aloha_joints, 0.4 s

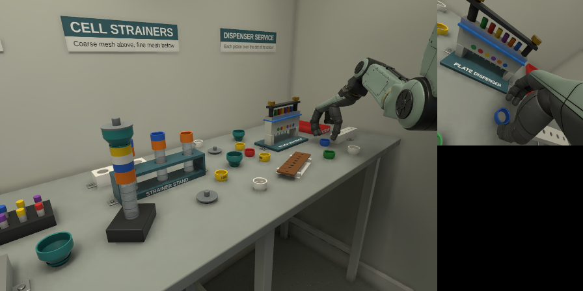R joints 24 10 94 22 -75 -38, 599 -137 48, -1 0 -100, 97 23 -1, 54, tips 20 20 148, 31 93 150, 8 93 150, -14 48 80. Torso joints 712. Base. Camera -181 452 320, 92 -20 -33, -22 -98 -3
[0.424, 0.167, 1.649, 0.386, -1.304, -0.658, 0.47, 0.020, 0.020, 0.148, 0.031, 0.093, 0.150, 0.008, 0.093, 0.150, -0.014, 0.048, 0.080, 0.712, 0.000, 0.000, 0.000]

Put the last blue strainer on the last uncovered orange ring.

[0.425, 0.158, 1.615, 0.389, -1.259, -0.677, 0.38, 0.020, 0.026, 0.148, 0.031, 0.086, 0.150, 0.008, 0.086, 0.150, -0.014, 0.048, 0.080, 0.712, 0.000, 0.000, 0.000]
